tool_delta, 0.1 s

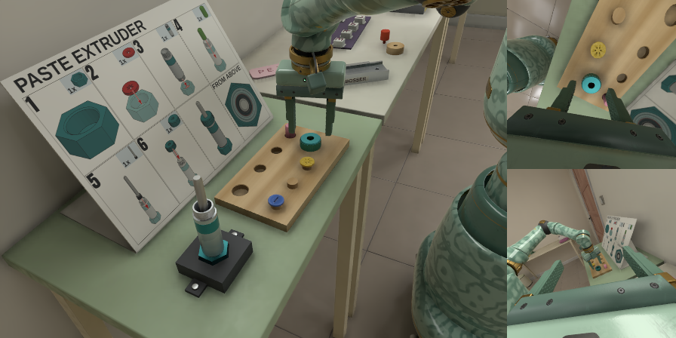R 249 151 926, -66 7 -75, -73 16 66, 110. L 65 419 625, -1 100 1, -97 -1 24, 56. Base. Camera 478, -6 63 77, 100 9 0

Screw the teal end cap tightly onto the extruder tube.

R500500500 L500500505 B500500500
